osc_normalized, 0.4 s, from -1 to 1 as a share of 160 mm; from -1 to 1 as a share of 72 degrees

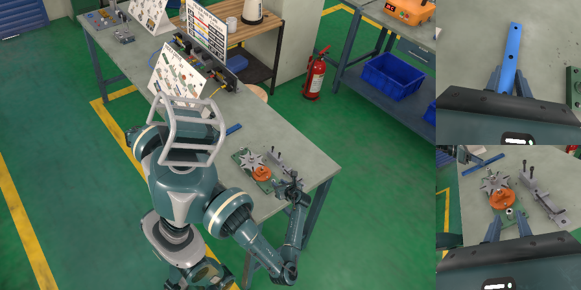R 456 -122 91, 32 78 -54, 92 -38 0, 32. L 513 324 18, 70 -5 -71, -7 -100 0, 30. Base. Camera -449 -679 1467, 46 49 -74, 74 -67 1

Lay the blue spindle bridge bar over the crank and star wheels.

[0.000, 0.000, 0.000, 0.000, 0.000, 0.000, 0.42, -0.001, -0.027, 0.117, 0.001, -0.002, -0.024, 1.00, 0.000, 0.000, 0.000]
